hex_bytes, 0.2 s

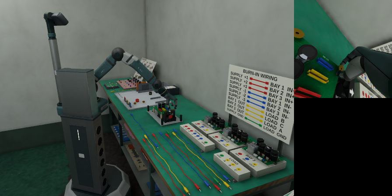R 179 650 1573, 4 98 -19, 98 -1 20, 8, tips 15 30 124, 17 63 125, 6 43 65. Base. Camera 1527, -1 33 94, 100 3 0

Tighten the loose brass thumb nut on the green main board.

7FE8038028378EB936FFF8008008008008008008008077EC800800800
